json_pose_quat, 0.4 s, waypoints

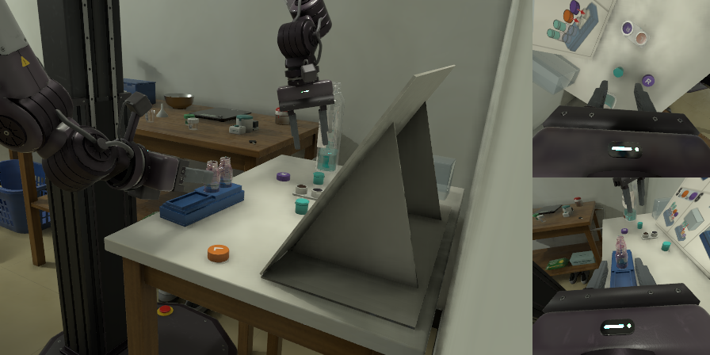R 259 -85 73, 7 95 -31, 100 -7 1, 48. L 342 200 91, 20 7 -98, -85 -48 -20, 48. Base. Camera 691 -599 289, -47 83 -31, 86 51 5
{"right": {"position": [0.259, -0.085, 0.073], "rotation": [0.400, -0.590, -0.553, -0.431], "gripper": 0.048}, "left": {"position": [0.342, 0.200, 0.091], "rotation": [0.079, -0.857, 0.505, -0.068], "gripper": 0.048}, "base": [0.000, 0.000, 0.000]}

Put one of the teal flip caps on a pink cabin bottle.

{"right": {"position": [0.259, -0.084, 0.072], "rotation": [0.400, -0.589, -0.553, -0.432]}, "left": {"position": [0.364, 0.204, 0.066], "rotation": [0.001, -0.797, 0.603, -0.001]}}
